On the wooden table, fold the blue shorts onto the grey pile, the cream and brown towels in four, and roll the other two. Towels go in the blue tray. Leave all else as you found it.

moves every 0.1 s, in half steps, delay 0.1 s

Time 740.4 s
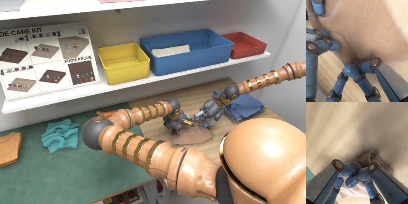C539 R578720471459590512533527410002t500501671i480500642m494522679r432500679e697605447 L538720456519592535533527410002t500499671i567500679m507478679r521500642e460623357

R498498507480500491500 L500498506479500493500e521492533
R499500504479500493500 L499500504479500493500
R499500504477500491500 L500500506479500493500
R497500506479500490500e465526507 L497500506479500493500
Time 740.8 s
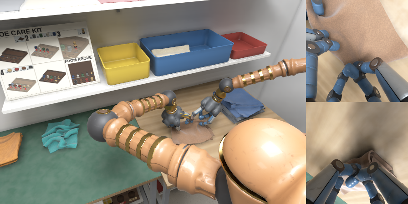C539 R577720472464593497534510406001t500501671i480500642m494522679r432501679e692606448 L538720457524595519534510407002t500500672i567500679m507478679r521500642e463621363

R497500506480500491500 L499500504479500493500
R497500503480500491500 L499498504479500493500
R497500503480500491500e462524504 L499500504480500494500
L500498503487500496500
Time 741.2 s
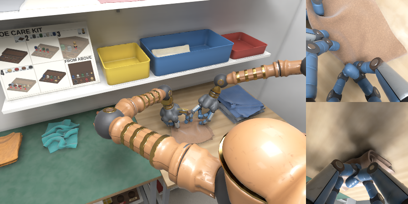C539 R577720473470594481534492406001t500501671i479500642m494522679r432500679e686611449 L538721458531595503534492406002t500500672i567500679m507478679r521500642e467623368

R500500497497498497500
hold
R500498497500500500500
hold
